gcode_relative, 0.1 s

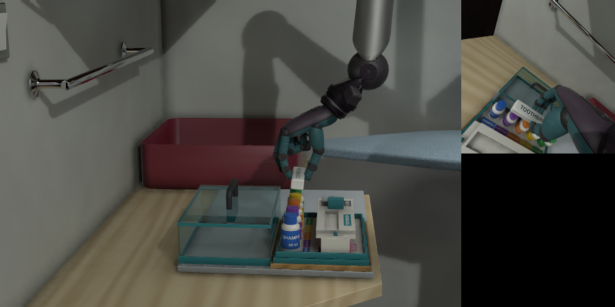R 442 213 167, 7 5 -100, 94 33 9, 19, tips 15 28 124, 24 62 125, 6 62 125, -10 43 56, -22 42 51. Base. Camera -86 1557 541, 44 -87 -23, -90 -44 -2

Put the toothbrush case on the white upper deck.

G91 G1 X-16.5 Y1.3 Z-13.1 A0.4 B-0.5 C0.4 S4.3
